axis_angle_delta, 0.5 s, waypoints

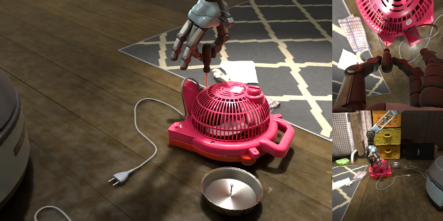R 827 259 220, 0 9 -100, -94 -33 -3, 19, tips 0 -24 175, 30 94 176, 0 18 177, -30 94 176. Camera 544 -824 707, 12 84 -53, 99 -14 1

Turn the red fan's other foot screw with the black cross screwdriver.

position: 0.0 0.4 0.1; rotation: 0.04 -0.04 -1.00 43.0; gripper: 0.4; thumb: 0.0 1.4 -0.5; index: 0.0 0.0 0.0; middle: 0.0 -2.2 -0.9
